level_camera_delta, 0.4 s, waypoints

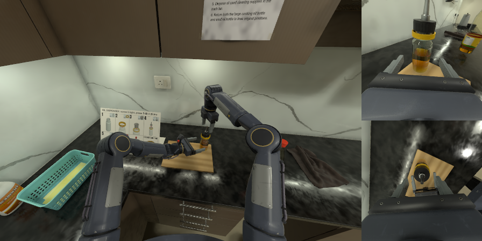R 160 467 568, -1 100 0, 35 0 -94, 72. L 120 598 548, 90 18 41, 42 0 -91, 95. Base. Camera 679, 0 59 80, 100 0 0

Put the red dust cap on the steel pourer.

R472465489511480502468 L417477458494500513500 B500500500
